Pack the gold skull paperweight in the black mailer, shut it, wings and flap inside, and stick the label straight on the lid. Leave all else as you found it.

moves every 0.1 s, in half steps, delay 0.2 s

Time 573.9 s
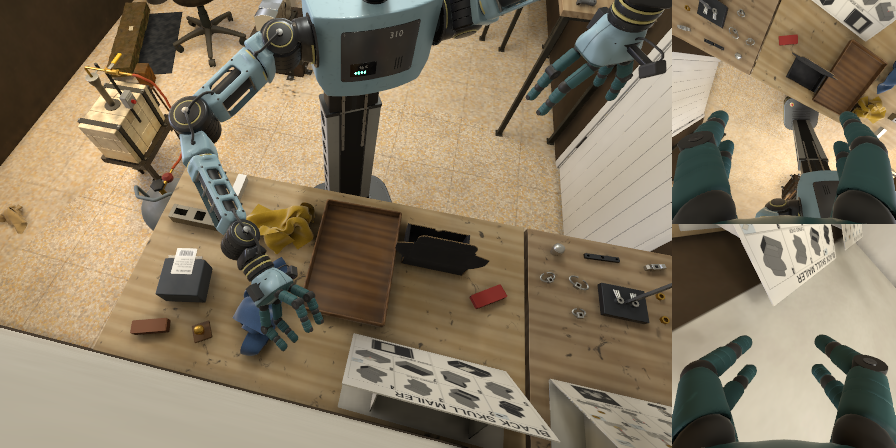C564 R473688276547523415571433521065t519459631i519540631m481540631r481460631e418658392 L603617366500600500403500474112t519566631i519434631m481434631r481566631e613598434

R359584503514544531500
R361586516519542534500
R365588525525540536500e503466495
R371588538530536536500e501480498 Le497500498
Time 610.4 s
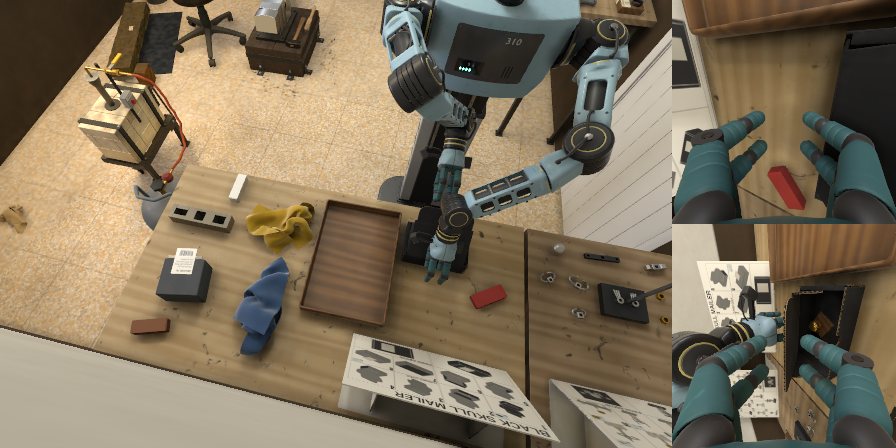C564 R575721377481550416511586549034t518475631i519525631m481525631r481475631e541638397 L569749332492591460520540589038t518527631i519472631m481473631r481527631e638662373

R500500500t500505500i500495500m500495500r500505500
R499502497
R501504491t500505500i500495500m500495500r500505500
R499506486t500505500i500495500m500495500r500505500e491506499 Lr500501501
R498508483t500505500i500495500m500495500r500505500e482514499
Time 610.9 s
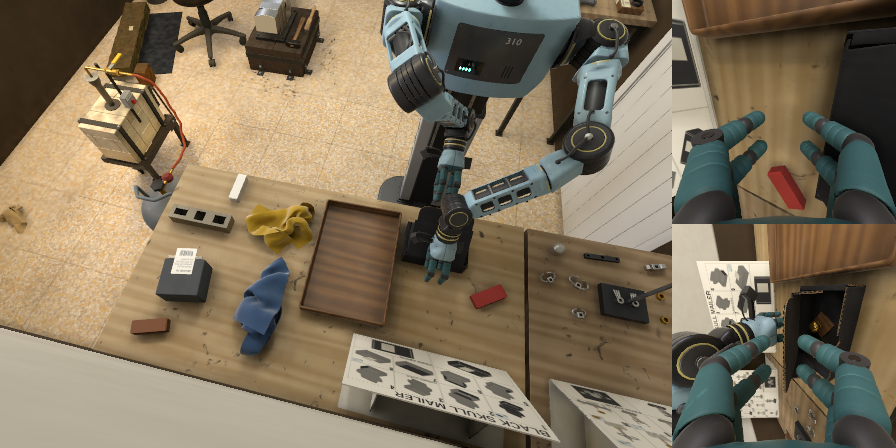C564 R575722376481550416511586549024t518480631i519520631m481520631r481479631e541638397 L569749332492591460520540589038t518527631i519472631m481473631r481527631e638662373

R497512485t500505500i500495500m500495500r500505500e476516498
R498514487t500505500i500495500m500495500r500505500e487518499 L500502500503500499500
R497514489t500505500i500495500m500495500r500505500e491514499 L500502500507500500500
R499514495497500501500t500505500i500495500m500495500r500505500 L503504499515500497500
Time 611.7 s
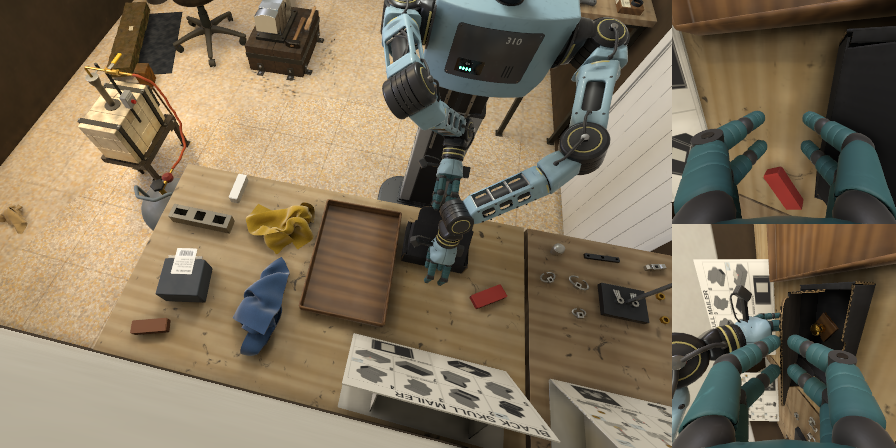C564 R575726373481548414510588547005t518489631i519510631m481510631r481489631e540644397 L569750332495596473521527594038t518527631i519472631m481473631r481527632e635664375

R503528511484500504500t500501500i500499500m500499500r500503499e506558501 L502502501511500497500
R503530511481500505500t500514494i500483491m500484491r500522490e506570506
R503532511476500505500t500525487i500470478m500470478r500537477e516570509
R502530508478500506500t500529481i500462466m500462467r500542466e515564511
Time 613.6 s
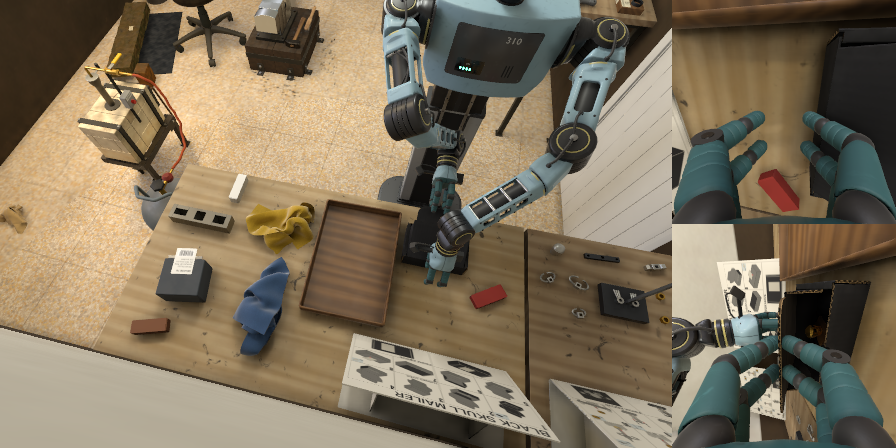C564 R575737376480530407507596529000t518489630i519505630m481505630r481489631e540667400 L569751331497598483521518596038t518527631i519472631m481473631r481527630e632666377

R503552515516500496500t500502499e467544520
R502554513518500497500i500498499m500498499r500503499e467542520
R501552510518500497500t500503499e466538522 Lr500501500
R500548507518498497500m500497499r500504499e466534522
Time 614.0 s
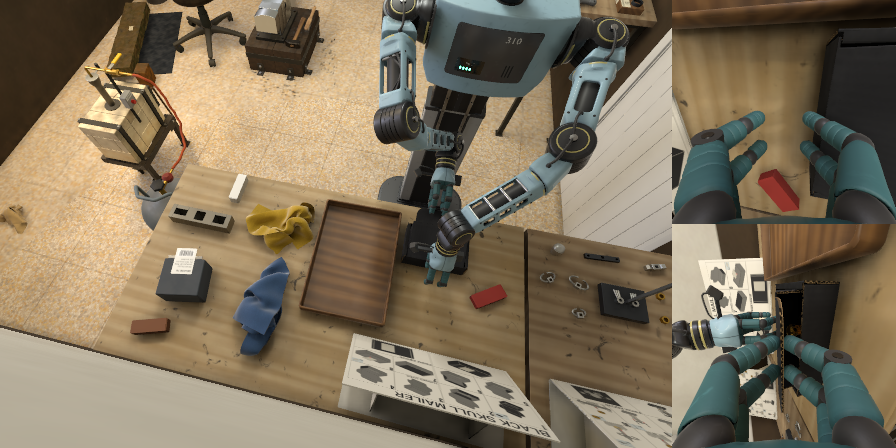C564 R576745378480538410508593537001t518489630i519506630m481506630r481489631e535675403 L569751331497598483521518596038t518527631i519472631m481473631r481526631e632666377

R501540503516498496500i500497499e468524519
R498532499514498496500i500496498m500496498e473518514
R499524495511500497500t500503499i500495498m500495498r500505498e478512510
R498520492508500498500t500504499m500494497e481510509
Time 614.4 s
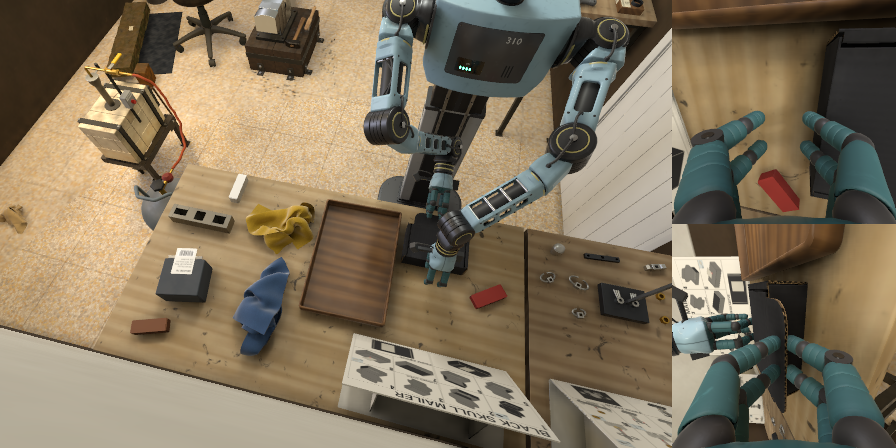C564 R576754379482547414510588546002t519489630i519507630m481507631r481488631e530680407 L569751331497598483521518596038t518527631i519472631m481473631r481527631e632666377

R496518486t500500501i500497499m500497499r500505499e483510509
R495516481505500499500t500503500i500493497m500493497r500509497e483508509 Lt500501500r500502500
R495516481t500504499i500491496m500491496r500511496e483508509
R496512484r500512496e483506509 Lt500503501r500504501
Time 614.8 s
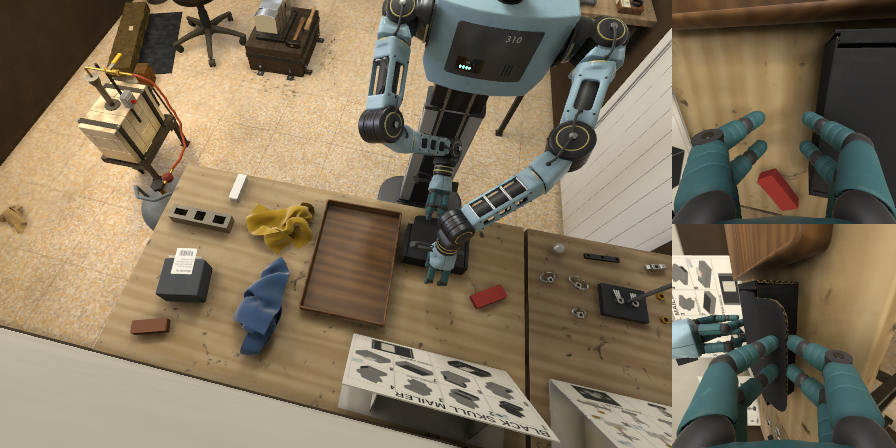C564 R576755379482549415510587548007t519486631i519509632m481509631r481485632e527683409 L569751332497598482521518596037t518525631i519472631m481473631r481525631e631666377

R495510488e487504506 L500502504t500505501r500506501
hold
Lt501506501r500507501
Lt501507501r500508501
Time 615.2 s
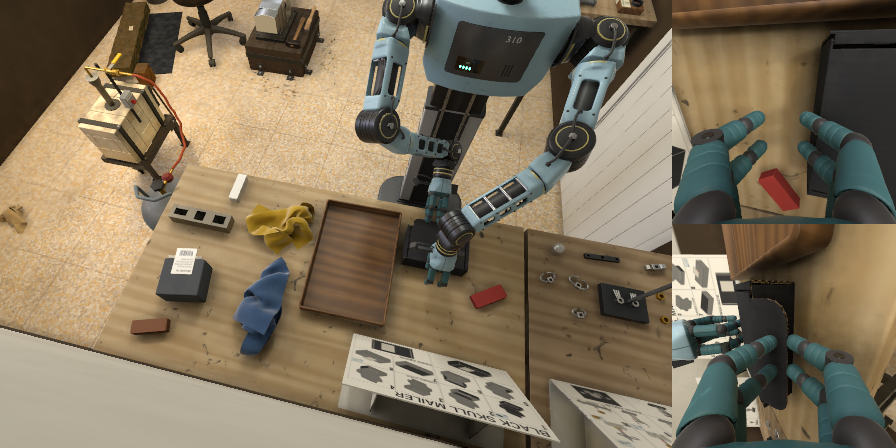C564 R576756378482550415511587549009t519485630i519510632m481510632r481485631e526684410 L569751331497598482521518596035t518524631i519472631m481473631r481524630e631666377

Lt501508501r500509501
Rt500506498i500488495m500488495r500513496 Lt500508501
Rt500507498i500487494m500487494r500514495 Lt500508501r500509501
Rt500508497i500486493m500486493r500516494 Lt500508501r500509501
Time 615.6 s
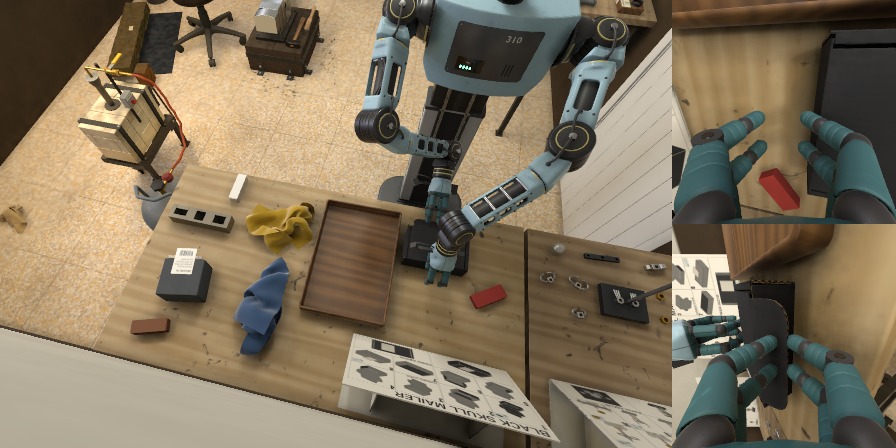C564 R576756378482550415511587549009t519486630i519510632m481510632r481485631e526684410 L569751331497598482521518596036t519525631i519472631m481473631r481525630e631666377

R497506489i500484493m500484493r500517494 Lt500509501r500510501
R496506486t500509497i500483492m500483492r500518493e488502505
R496506484t500510497i500482491m500482491r500519493e483506509 Lt500509501
R495506481t500511496i500480490m500480490r500520492e481506509 Lr500511502
R494504478t500511496i500479489m500479489r500521491e482504508 Lt500510502
R494502475e483502506
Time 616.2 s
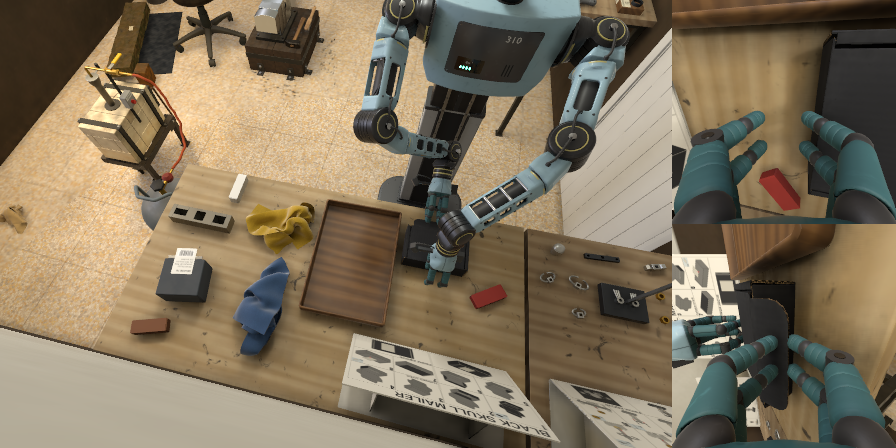C564 R576756377482550415511587549008t519487630i519511632m481511632r481486631e524685411 L569750331497598482521518596037t519525631i519472631m481473631r481525631e631666377

Rt500508498i500482491m500482491r500518494e484502507 Lr500512502
R494502478t500506499i500485493m500485493r500513496 Lt500511501
R495502481i500483492m500483492r500514496 Lt500513501r500514501
Rt500502500i500488495m500488495r500509498e492500502
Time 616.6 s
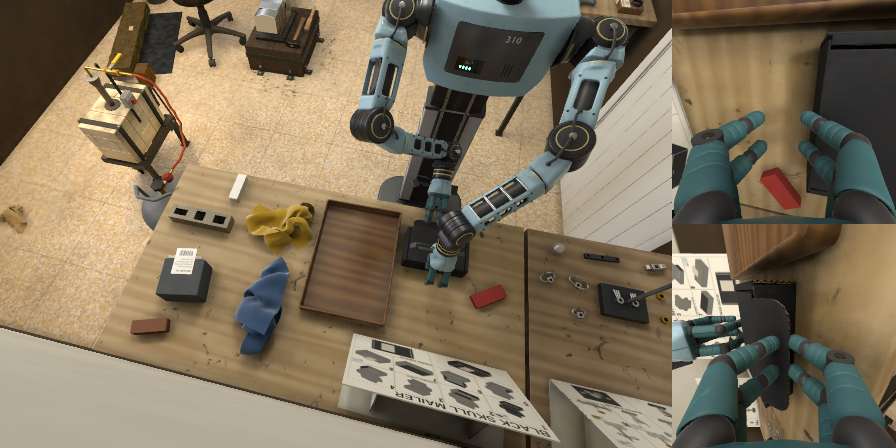C564 R575756376482550415511586549007t519488629i519511632m481511632r481488629e522686413 L569750330497598482521518596035t519524631i519472631m481473631r481524631e631666377

Rr500508498 Lt499515501r500515501
R496504484 Lr500516501
Lt499516501
Rt500502500i500486494m500486494r500508498 Lr500517501
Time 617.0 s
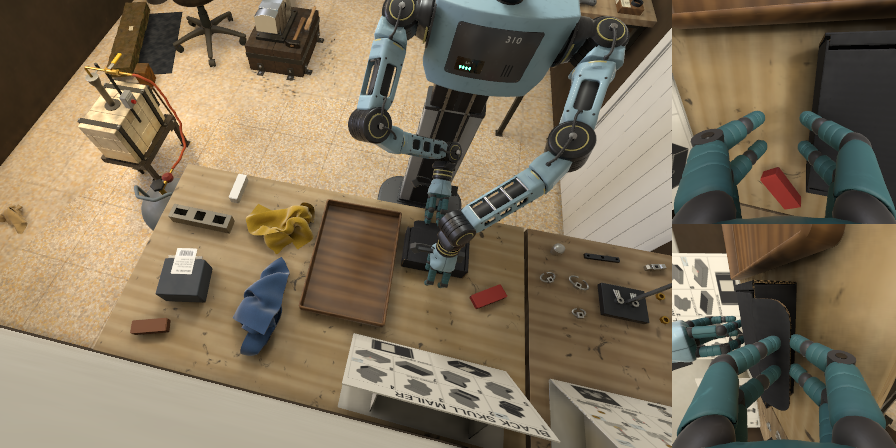C564 R575756376482551416511586550007t519489629i519513633m481513633r481489629e521687414 L569750330497598482521518596036t518524631i519472631m481473631r481524631e631666377

Rt500503500i500485494m500484494r500509498 Lt500516501
Ri500483493m500483493r500511497 Lt500516501r500517501
R497500489503500499500t500504499i500482492m500482492r500512496 Lt500517501r500517501
R499496495505500499500t500505499i500480491m500480491r500513496 Lr500518501
R500492504507500500500t500506498i500479490m500479490r500514495 Lt500517501
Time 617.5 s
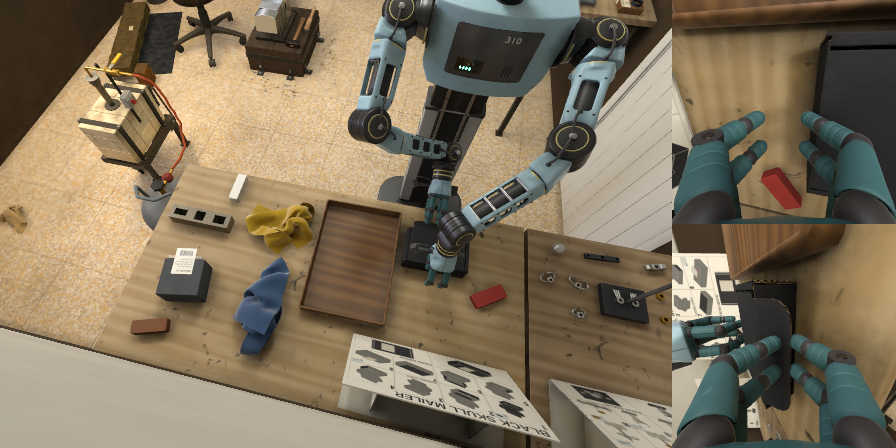C564 R575756376482551416511586550007t519490629i519513633m481513633r481489629e521687414 L569750330497598482521518596037t518525631i519472631m481473631r481525631e631666377

R502486513510502499500t500507498i500478490m500478490r500515494 Lt500517501
R503482515513502498500t500508497i500479490m500479490r500517493 Lr500517501
R505480515518502497500t500509496r500519491
R505480512521500496500t500510496m500482491r500520491 Lt500501500i500504499m500504499r500499500
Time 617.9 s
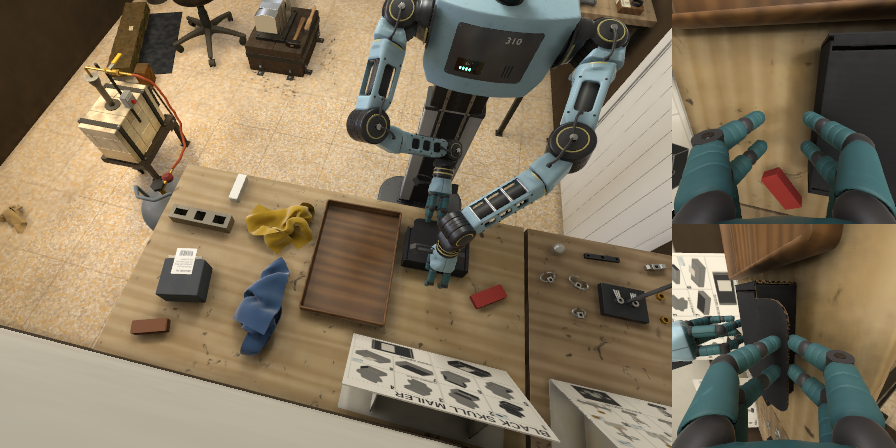C564 R576754378483554418512584553003t519489629i519508631m481509631r481489630e520686413 L569750330497598482521518596040t518529631i519472631m481473631r481529631e632666376

R503484511521500496500t500510496i500481490m500481490r500521490 Lt500489498i500512497m500512497r500485497
R501494505516500496500t500510496i500480489m500480489r500521489 Lt500479495i500524492m500524492r500471492
R502504504513500498500t500511495i500479488m500479488r500522488 Lt500474491i500532486m500532485r500463485
R502514501i500478487m500478487r500523487 Lt500504501i500491502m500490502r500506501
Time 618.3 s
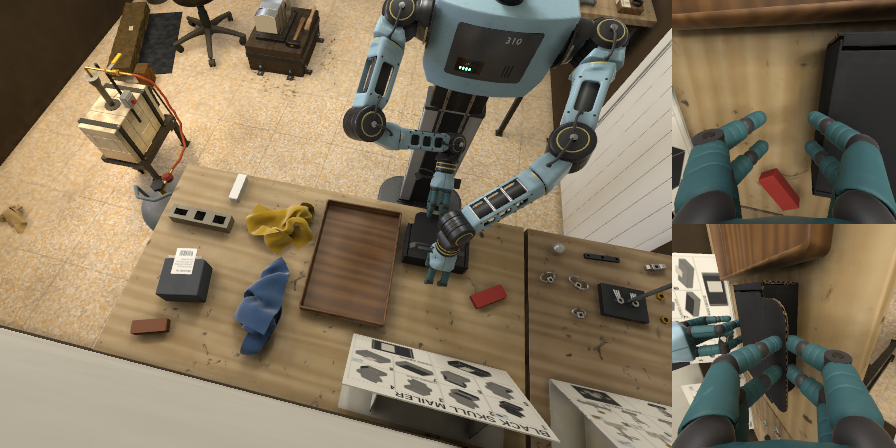C564 R576751380484564425514576563000t519491629i519507631m481507631r481490630e517684413 L569751331497598483521517596024t518523630i519482629m481483629r481521629e632666377

R500522500t500512494i500477486m500477486r500524486 Lm500480506r500518505
R500530496500500500500t500513493i500476485m500476485r500525485
R498534492500500500500t500514493i500475484m500475484r500527484 Li500488503
R496536486500500500500t500515493i500472481m500472481 Lr500504501
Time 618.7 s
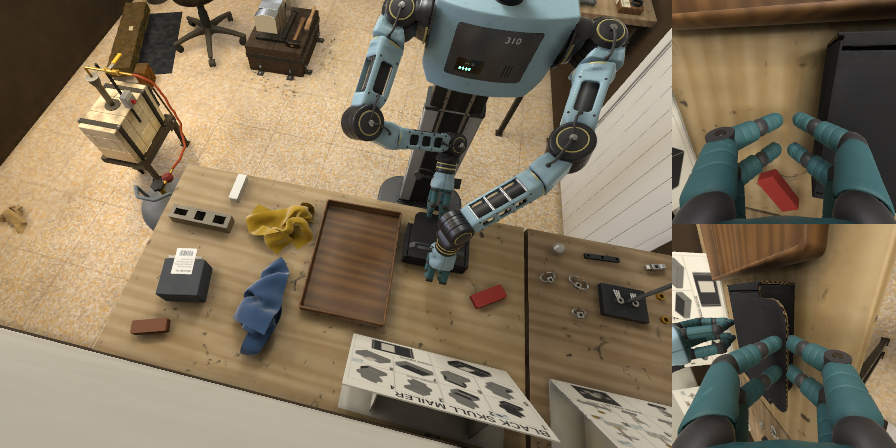C564 R576752380484565426514576564001t519490629i519507631m481508631r481490629e517684413 L569751332497598482521518596026t518524630i519481629m481480630r481521629e632666377

R497536482502500501500t500516493i500470480m500470480r500529484
R496536479502500501500i500468478m500468478
R494534475t500517493i500467477m500467477r500530484
R495532476507500500500i500465475m500465475r500531483
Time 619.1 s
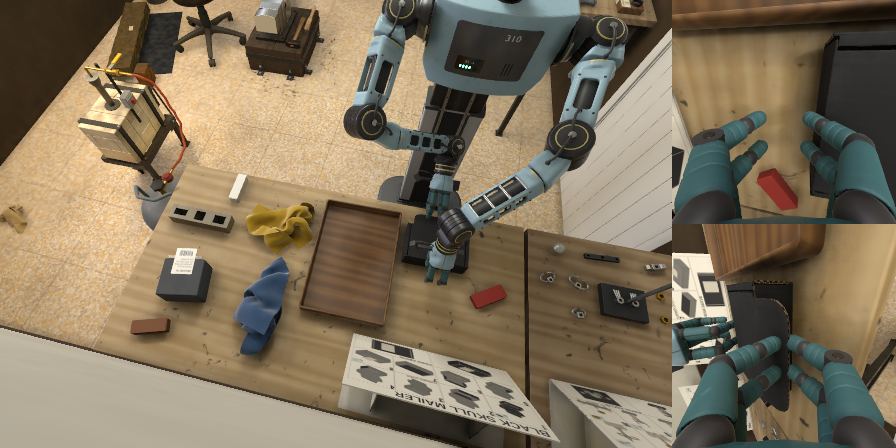C564 R576754380483561422513580559003t519490627i519509632m481510632r481489628e519686414 L569751333497598482521518596037t518527631i519474631m481473631r481527631e631666377

R495530476507500500500t500518492i500464474m500464474r500532482 Lt500501501
R500502496503500499500t500519492i500463472m500462472r500532482 Lr500502501
Ri500462471m500461471r500533481 Lt500502501
Rt500520491i500462471m500462471r500534480 Lt500503501
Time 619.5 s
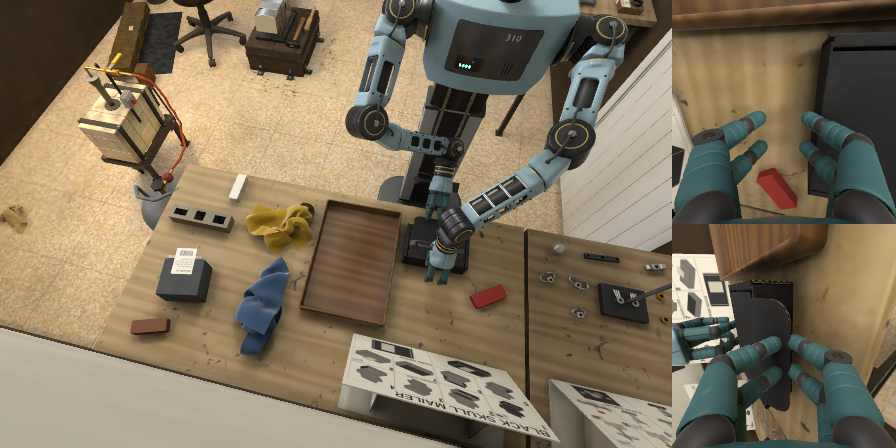C564 R576755379483557420513582556004t519490627i519510633m481511633r481490627e520687414 L569750333497598482521518596036t518525631i519474631m481473631r481526631e631666377

Rt500522489m500464471r500535477
Ri500464471m500464470r500536476 Lr500503500
Rt500523488i500464470m500463470r500537475 Lt500503500
Rt500524487i500463469m500463469r500538474 Lt500504500r500504500
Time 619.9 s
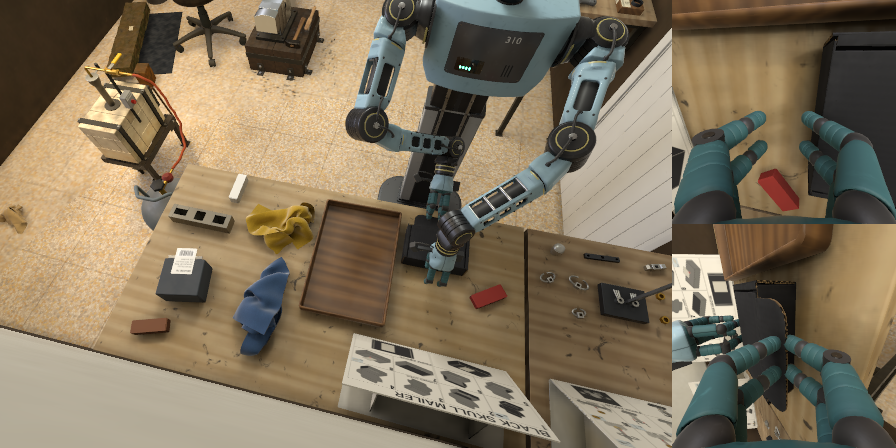C564 R576754379483557419513582555000t519489628i519506631m481506631r481490628e520687414 L569751332497598482521518596036t518526631i519474631m481473631r481525631e631666377

Ri500462468m500462468r500539473 Lr500504501
R499512495510500499500t500525486i500462466m500462466r500539472
R499506495518500497500 Lt500504500r500505501
R499500495528500496500i500462466m500461466r500540471 Lt500505500
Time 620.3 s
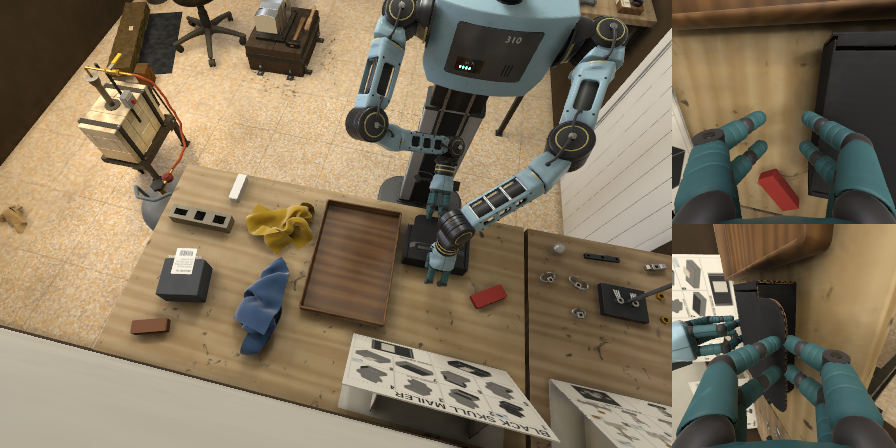C564 R576753379483557419513582555000t519489628i519506631m481506631r481490628e519686414 L569751331497598482521518596036t518526631i519474631m481473631r481526631e631666377

R498490496539500493500
R496486495544500491500 Lr500505501
R497486494542500492500 Lr500505501
R495490493534500494500 Lt500504501
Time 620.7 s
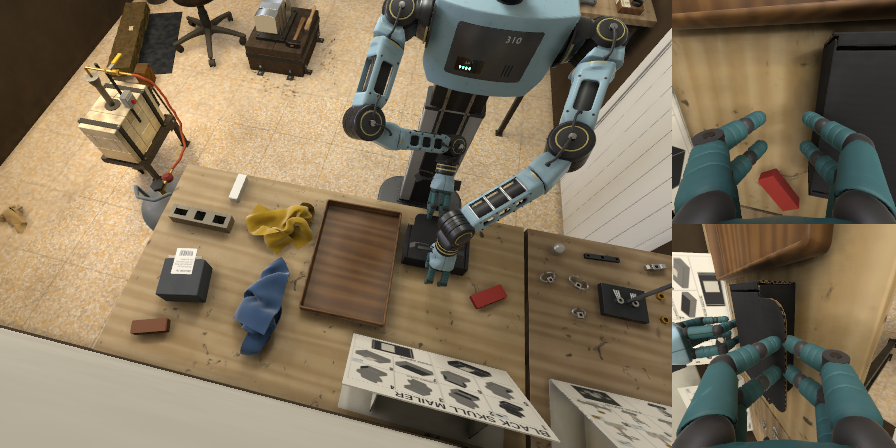C564 R576751379484568428515574566000t519490628i519505630m481505630r481490628e515682413 L569751331497598482521518596037t519527631i519474631m481473631r481526631e631666377

R496498491523500497500
R495504488510500499500
R495508485496500502500
R494512483484500504500
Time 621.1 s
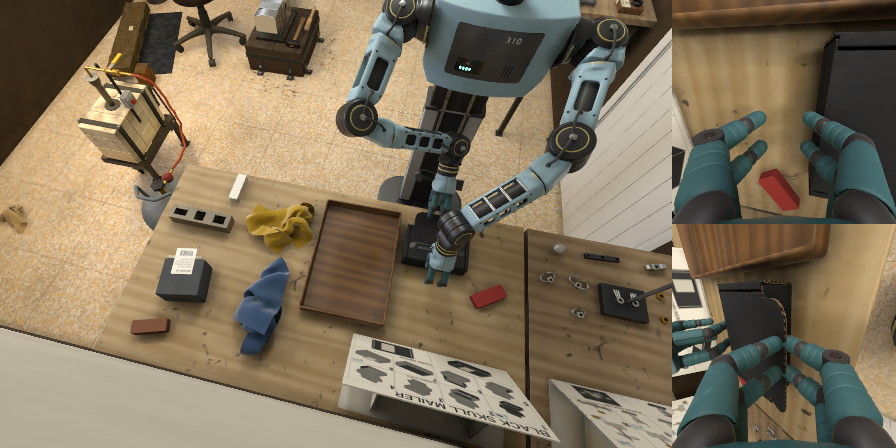C564 R576749378487579440517562577000t519491627i519505630m481505630r481491628e512679412 L569751331497598482521518596037t519527631i519474631m481473631r481527631e632666377

R494514483475500506500 L501504503r500506500
R495514481470502508500 Lt500507501
R495510481469502510500 Lr500508501
R495508481473502507500 Lt500509502r500510501
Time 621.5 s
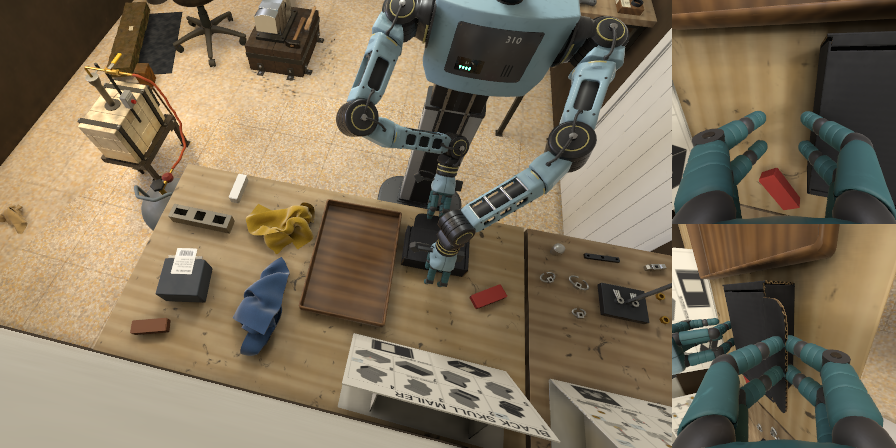C564 R576750377485569429515572567000t519493627i519505630m481505630r481493628e514681413 L569750331497598482521518596034t519523630i519474631m481473631r481524630e631666377

R497504482480500507500 Lt501511502r500511502
R496502484488500505500 Lr500512502
Lt500513502r500513502
R497502485497502501500 Lt500514502r500514502
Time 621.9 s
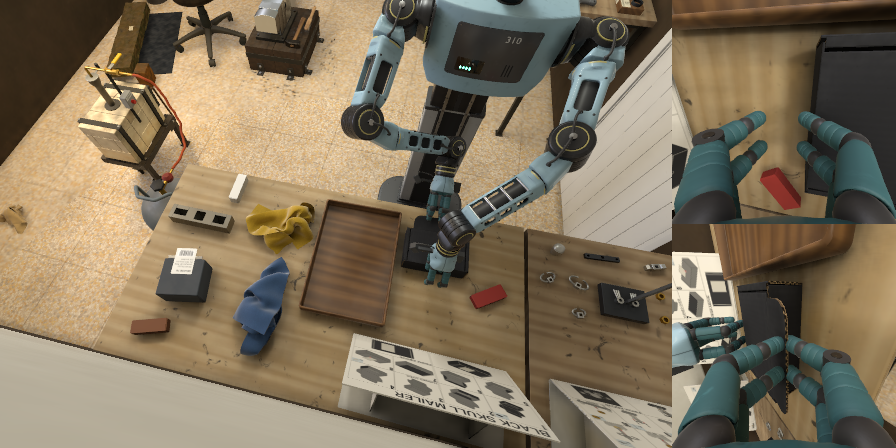C564 R575750376483559421512581558000t519494626i519506630m481506631r481494627e517684413 L569750331496598482521518596032t519522630i519474631m481473631r481523630e631666377

Lt500515502r500515502
Lt500516502r500516502
Lt500517502r500517502
Lt500518502r500517502
Lt500518502r500518502
Rt500513493i500474482m500473482r500523486 Lt500519501r500518502
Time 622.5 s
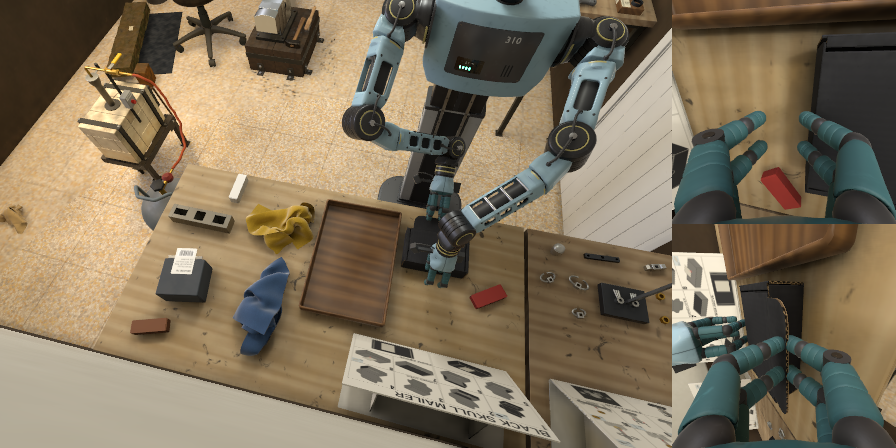C564 R575750376483558420513581557000t519494626i519506630m481506631r481494627e517684413 L569750330496598482521518596034t519524631i519474631m481473631r481524631e631666377

Rt500502499i500495498m500495498r500504498 Lr500519502
R496500486496502502500t500498500i500502500m500502500r500498500 Lt500519501
Rt500496501i500502500m500502500r500496501 Lt500519501r500519501
R499498495 Lt500518501
R500496500496500502500 Lt500509500r500508500
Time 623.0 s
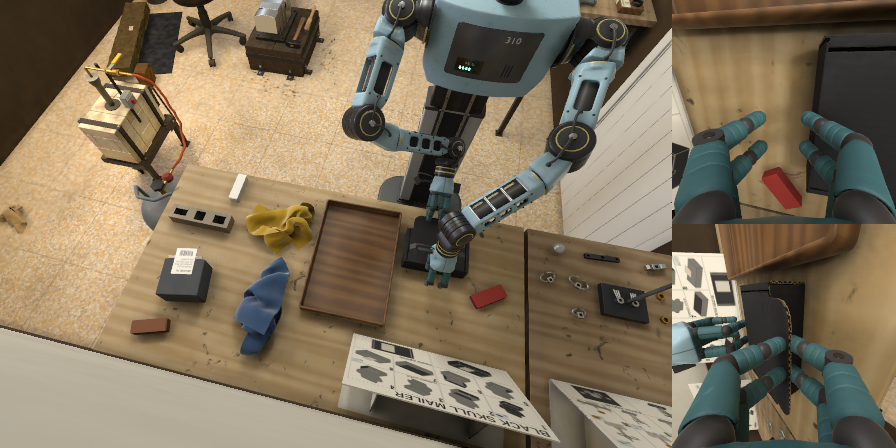C564 R575751374482557420512582556001t519493626i519510631m481510632r481494626e517684413 L569751331497598483521517596045t519535632i519474631m481473631r481535632e631666377

R501492503493500500500 Lt500501500r500497500
R501484503487500502500t500501500r500499500 Lt500497500r500492500
R502476501484500504500t500503499i500499499 Lt500494500r500488499
R501470498480500507500 Lt500492500r500489499
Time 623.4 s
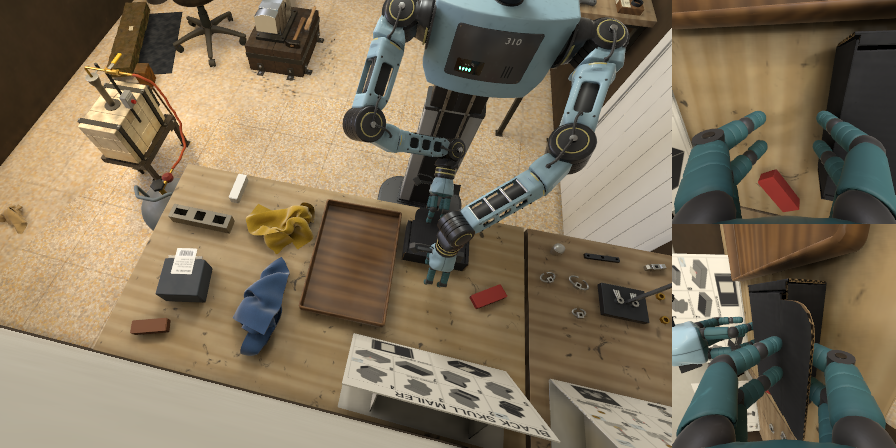C564 R575750374482555418512584553003t519491627i519510631m481510631r481491628e518684413 L569751331497598483521517596051t519541632i519474631m481473631r481540632e632666377

R502464497478500506500r500502500 Lt500490499r500492499
R500456493474500505500e503500499 Lt500491499
R499450490472500504500e496506507
R496450486471500506500e493512512
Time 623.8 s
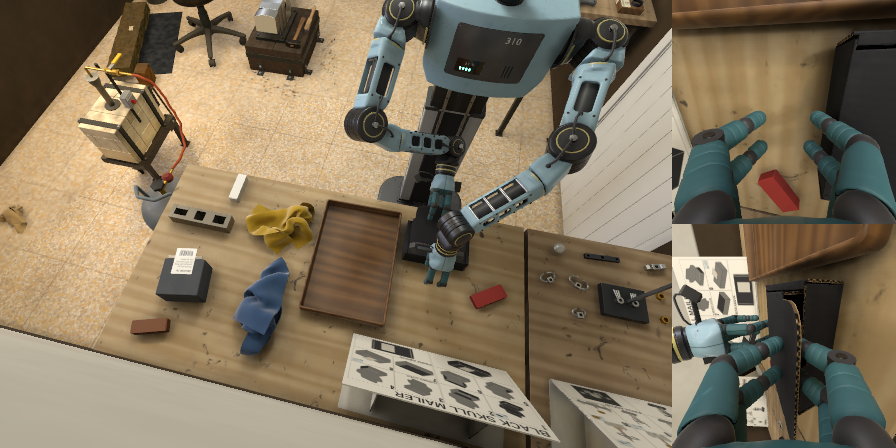C564 R575743373480542411509591541001t519493626i519510630m481510631r481491628e519684412 L569751331497598483521518596040t519530631i519474631m481473631r481529631e632666377

R496450484471500506500t500502500m500499499e492514514 Lr500499500
R494452478470500508500e492514514
R494458478474500505500e492512514
R496470484479500504500t500503499i500498500e493510512
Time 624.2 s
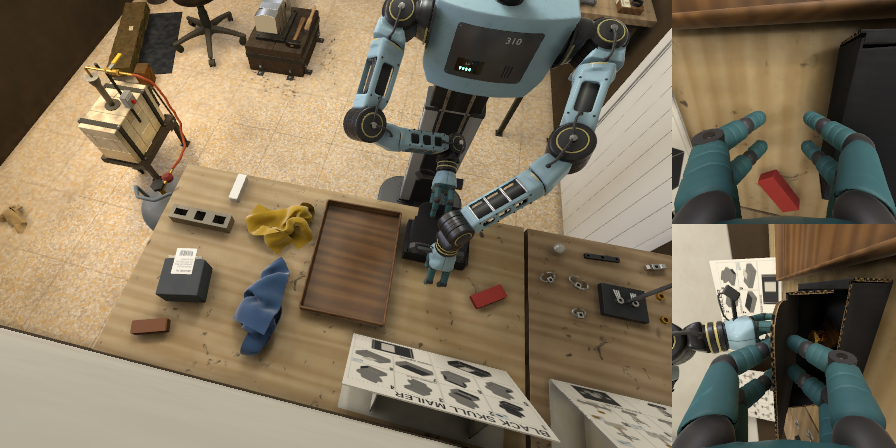C564 R574734370479528406506596527002t519492627i519511631m481511631r481492628e517686414 L569751331497598483521518596038t519528631i519474631m481473631r481528631e632666377

R499480490486500504500i500497500m500497499r500501499e495508509
Rt500504498
Ri500496499m500496499
Rt500504497m500495498
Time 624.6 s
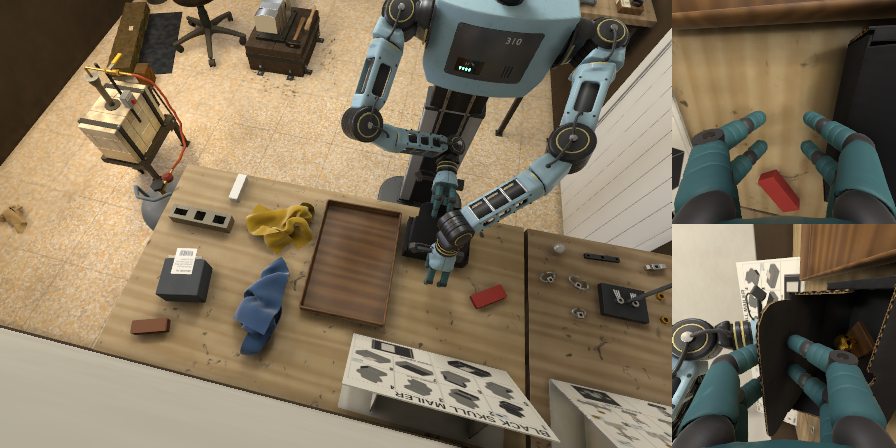C564 R573729367479516404503599516003t519492628i519511631m481512631r481491628e516688416 L569751331497598483521518596038t519528631i519474631m481473631r481527631e632666377

Ri500495498r500502498
Rt500505497m500495498
Ri500495498m500495498r500503498
Rm500495498r500503499
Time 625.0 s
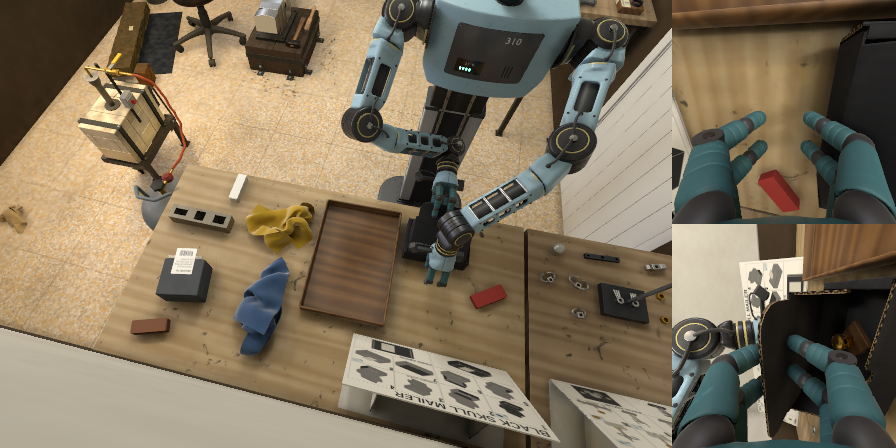C564 R573729367479516404503599516003t519492627i519511631m481511631r481491627e516688416 L569751331497598483521518596038t519528631i519474631m481473631r481527631e632666377

Rt500501500i500486494m500486494r500505499
R502500501498500499500t500511495i500471483m500471483r500521489e498506508
R500504500496500500500t500521488i500460469m500460469r500533476e497512512
R499506497t500523485i500463470m500463470r500535474e498516515
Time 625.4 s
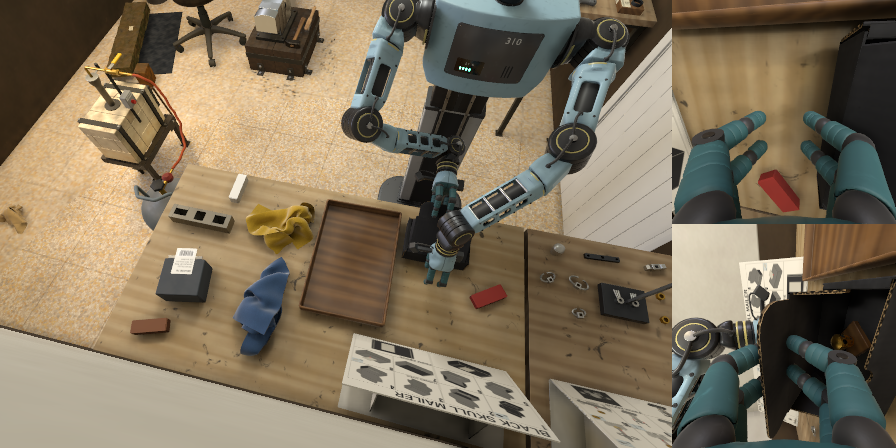C564 R573729367479516404503599516001t519491628i519508630m481508630r481491628e516688416 L569751331497598483521518596038t519527631i519474631m481473631r481527631e632666377

R499508497495500501500i500466472m500465471r500534474e499516513
R500508496493500500500m500465472e501516514
R501510498490500501500t500522487e503516515
R501508498487500502500e505518515
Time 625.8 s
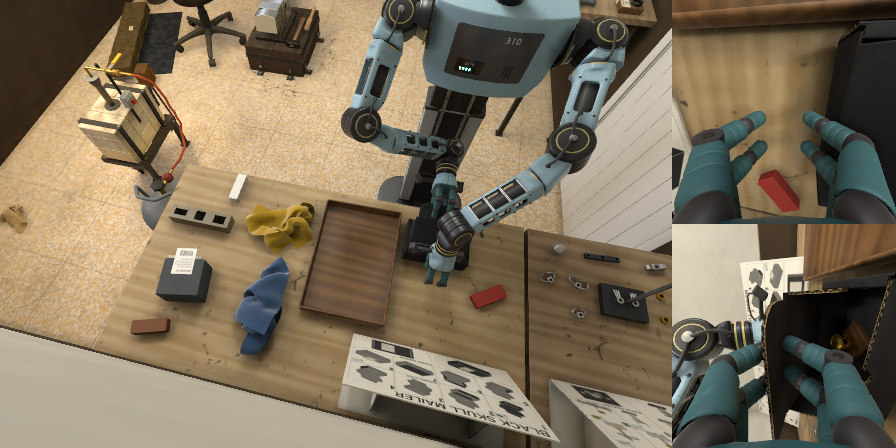C564 R573731366478513403503599513000t519492627i519506629m481506629r481493627e516691419 L569751331497598483521518596037t519527631i519474631m481473631r481527631e632666377

R501506498485500503500e510518515
R499506497481500505500
R500506500476500505500e513522517
R500506500474500505500e515526522
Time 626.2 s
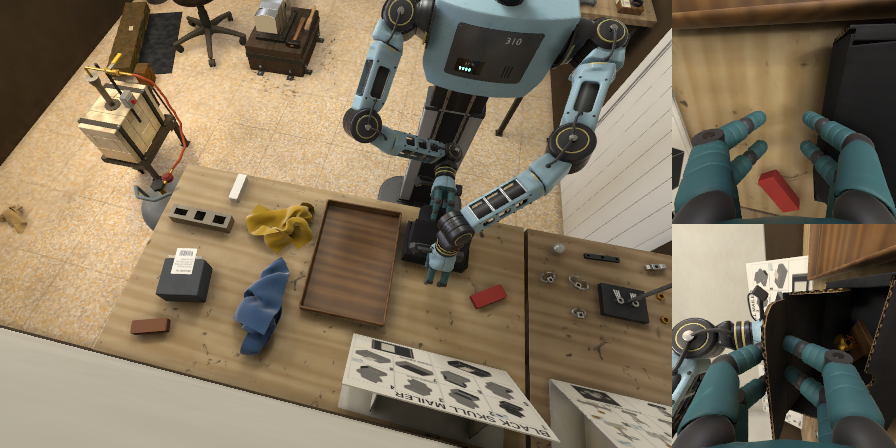C564 R573732365478505403501600505000t519492627i519505629m481506629r481493627e518694422 L569751331497598483521518596037t519527631i519474631m481473631r481527631e632666377

R500506500471500506500e516530528
R500506500470498508500e521530528 Lr500501500
R500506500470498508500t500523486i500467474e525530529
R500506500470500508500
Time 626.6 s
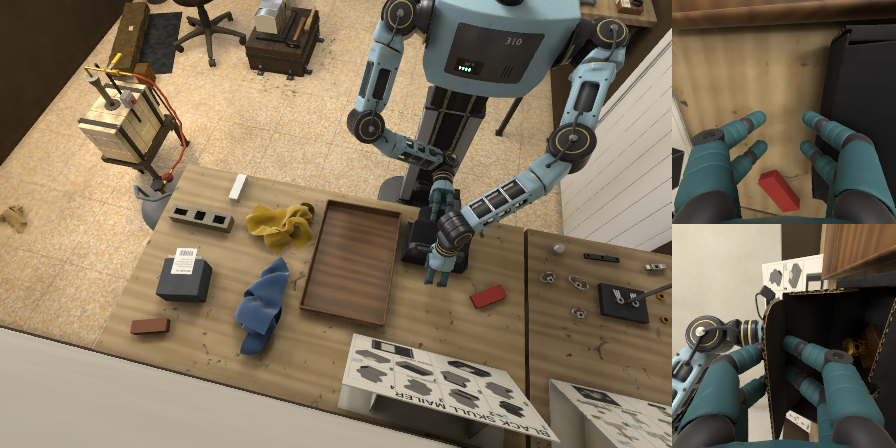C564 R573733365479486403497599486000t519492627i519505629m481506629r481492627e521699426 L569751331497598483521518596037t519526631i519474631m481473631r481526631e632666377

R501506498471500506500e533522519 Lt500502500
R501504498471500506500t500523485m500466473r500534473 Lr500502500
R501504498474500505500e533520519
R500504500476500505500 Lt500502501
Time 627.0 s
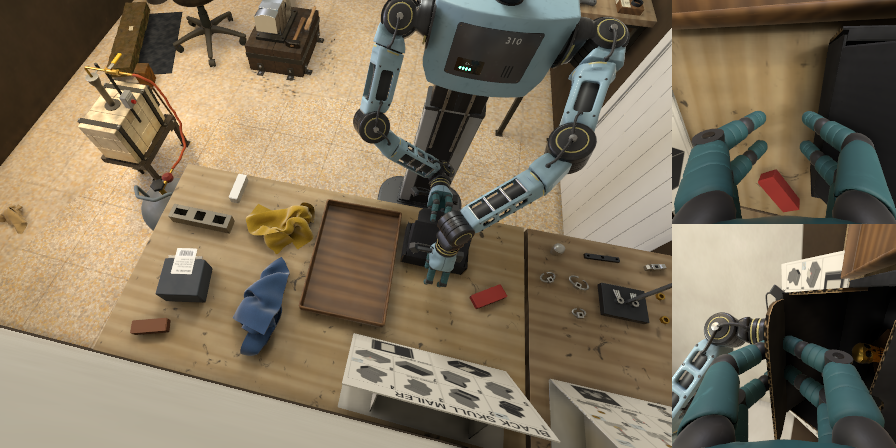C564 R573734364479469407494595469000t519492627i519505629m481506629r481492627e526703430 L569751331497598483521518596037t519527631i519474631m481473631r481526631e632666377

R498504499479500504500
R500500500485500503500i500468476m500467474 Lr500502500
hold
R500498500
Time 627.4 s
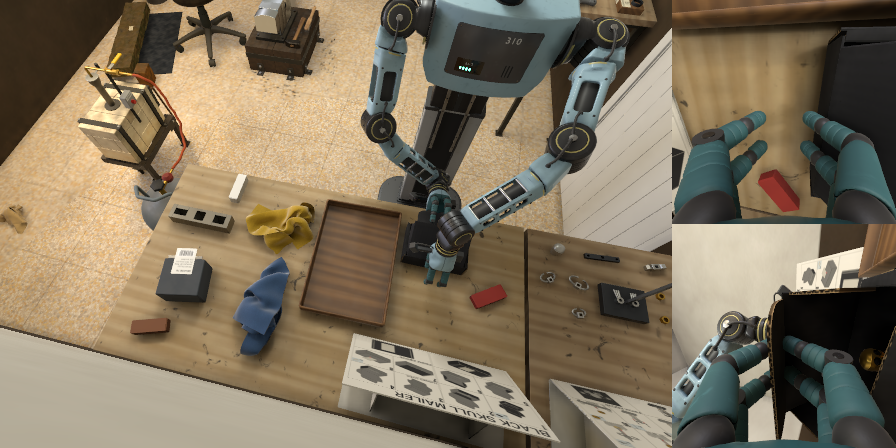C564 R573735364480459411492591459000t519492627i519505628m481505629r481492628e531705432 L569751331497598483521518596037t519527631i519474631m481473631r481527631e632666377

R500498500497500501500
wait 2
R499496502500500500500t500520487i500472481m500471480r500531477
R501496503503500499500t500509495i500487493m500487493r500514492
R501496503507500500500t500499500i500501500m500501500r500499500 Lt500502499
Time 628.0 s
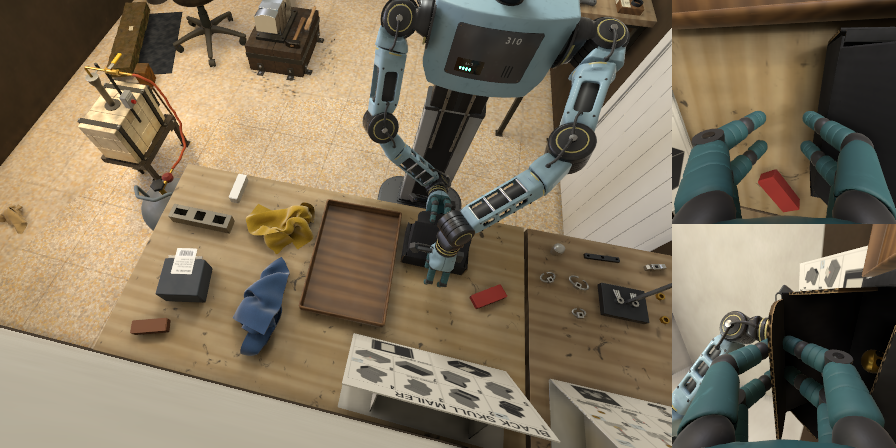C564 R573735364480459411492591460000t519492627i519505629m481505629r481492628e531705432 L569751331497598483521518596037t519527632i519474631m481473631r481527631e632666377

R501494503510500499500t500497500i500503500m500503500r500497500
R502494504511500497500t500496500i500504500m500505500r500496500 Lt500501499
R501496505513500498500t500491501i500514501m500513501r500492501
R502496508513500498500t500488502i500517502m500515502r500489502
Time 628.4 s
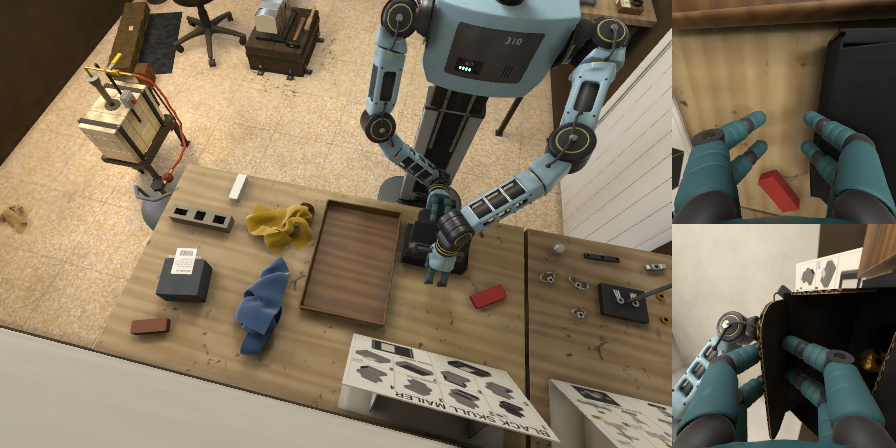C564 R573734364480464409492593464003t519488628i519507629m481508629r481488629e528705432 L569751331497598483521518596038t519528631i519474631m481473631r481528631e632666377

R504496514511500497500t500490503i500514502m500511502r500489502
R505494519508500498500t500497502i500506501r500495501 Lt500500501
R506494525508500498500i500501501r500499501 Lr500500501
R505494526508500498500 Lt500499501
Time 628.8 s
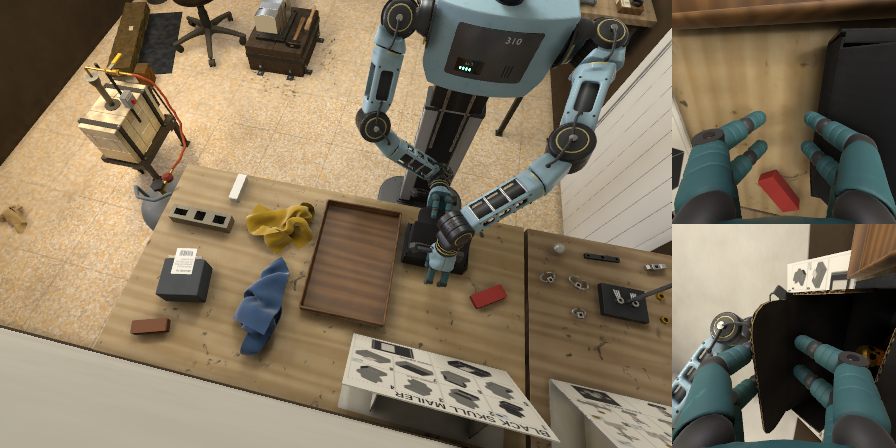C564 R573734366479471407494596472029t519477631i519522630m481521631r481478630e525705433 L569751331497598483521518596038t519528630i519474631m481473631r481528631e632666377

R505494526507500500500e486504515
R505494519e490506517
R502496513503500499500e493506517
Re497504510
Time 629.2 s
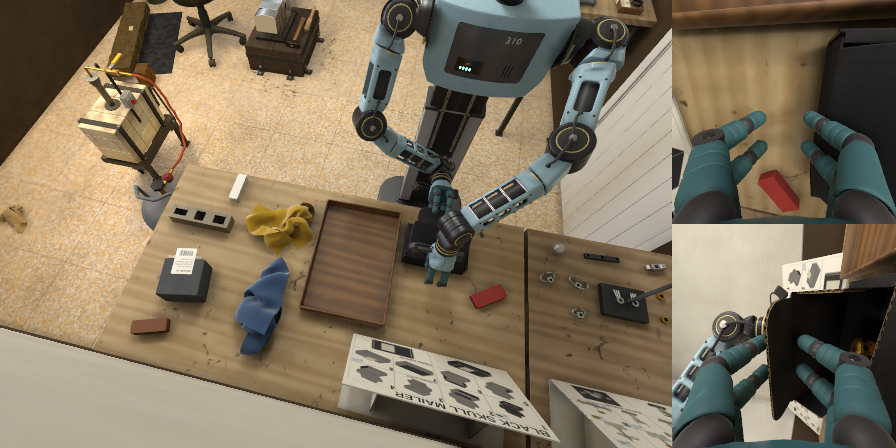C564 R574733370479476405495597477028t519478631i519522631m481522631r481478631e523705435 L569751331497598483521518596038t519527631i519474631m481473631r481527632e632666377

hold
Lr500500499
hold
hold
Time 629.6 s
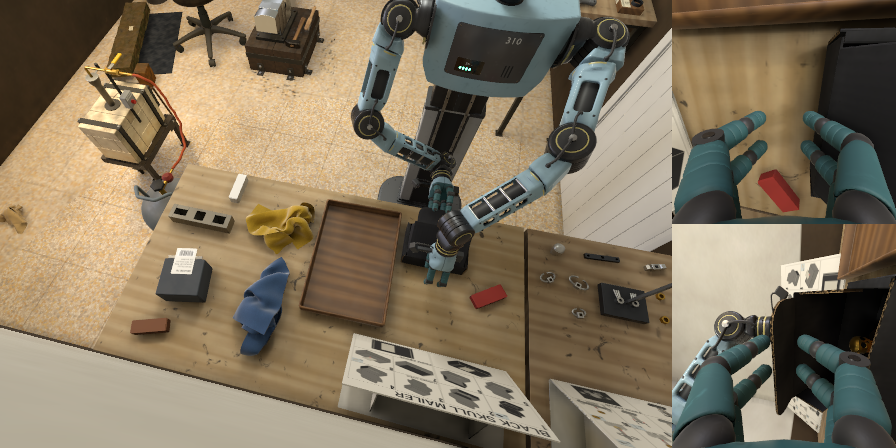C564 R574733371479477405496597478028t519478631i519522631m481522631r481478631e522706436 L569751331497598483521518596037t519527632i519474631m481473631r481527631e632666377

Rt500505500i500495500m500495500r500505500
hold
Rt500505500i500495500m500495500r500505500
Rt500505500i500495500m500495500r500505500
Rt500505500i500495500m500495500r500505500
Rt500505500i500495500m500495500r500505500
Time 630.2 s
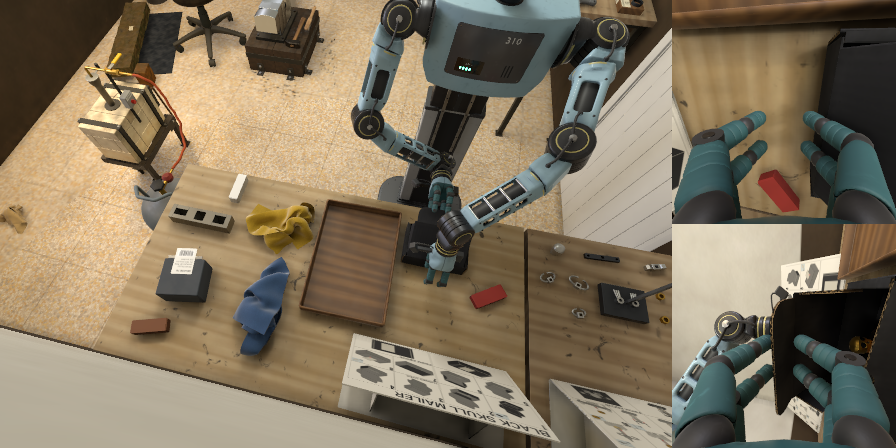C564 R574733371479477405496597478017t519484631i519517631m481516631r481484631e522706436 L569751331497598483521518596037t519527632i519474631m481473631r481527631e632666377

Rt499500500i500495500m500495500r500505500
Rt500499500i500495500m500495500r500505500
R502500501i500495500m500495500r500501500
R502502501i500495500m500495500
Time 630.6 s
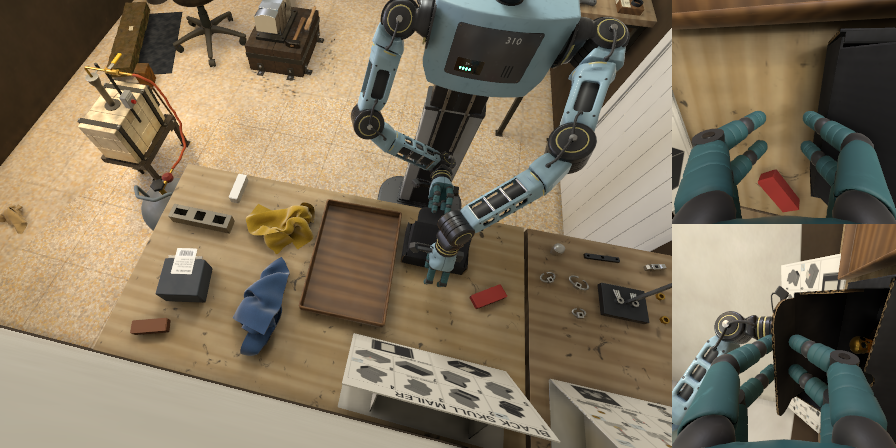C564 R574733371479477405496597478009t518486631i519511631m481511631r481488632e522706436 L569751331497598483521518596037t519527632i519474631m481473631r481527631e632666377

R502506501i500495500m500495500
R500508500500498500500t500504499i500496498m500496498r500507498
R499512497t500509497i500490495m500490495r500515494
R500514496t500513495i500484491m500484491r500522490
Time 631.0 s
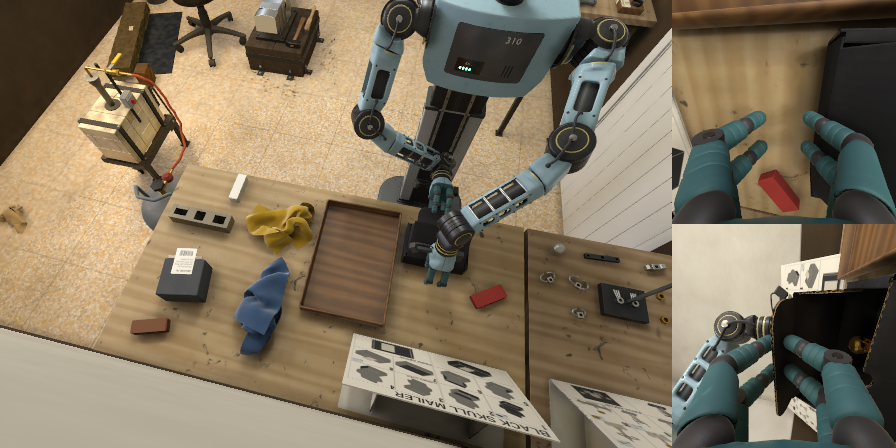C564 R574734371479477405496597478004t519486631i519506631m481506631r481487632e523706436 L569751331497598483521518596037t519527632i519474631m481473631r481527631e632666377

R499514495503500499500t500512495i500485491m500484491r500521490
R500514493505500499500t500510495
R498514492508500498500 Lt500500499
R497514489510500499500 Lt500501499r500501501
